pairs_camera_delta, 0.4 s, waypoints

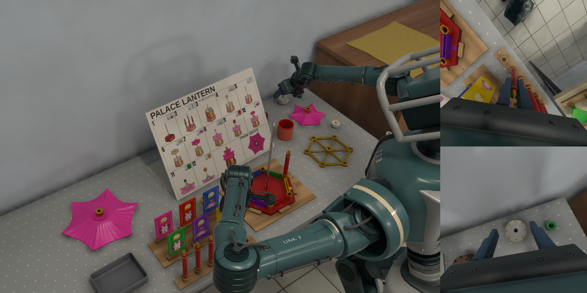R 250 -210 1897, -30 25 92, 88 -31 37, 66. L 44 230 1334, -1 74 68, -28 65 -71, 13. Base. Camera 1175, 2 -73 -68

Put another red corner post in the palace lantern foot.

R: position x=+0 y=+0 z=+0 | L: position x=+4 y=-39 z=-22 grip=-13
